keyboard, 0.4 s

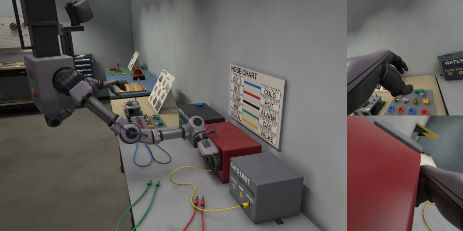R 175 656 1170, 20 97 -12, 31 -18 -93, 9, tips 13 35 124, 21 58 125, 5 59 125, -12 43 55, -28 40 51. L -369 466 1913, 68 73 4, -59 58 -56, 41, tips 15 -19 124, 23 -75 125, 5 -74 125, -13 -75 122, -34 -75 109. Base. Camera 726, -1 32 95, 100 3 0

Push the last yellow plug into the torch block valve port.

R> d1 x2 thumb -7 -41 22 index 2 21 11 middle 0 20 11
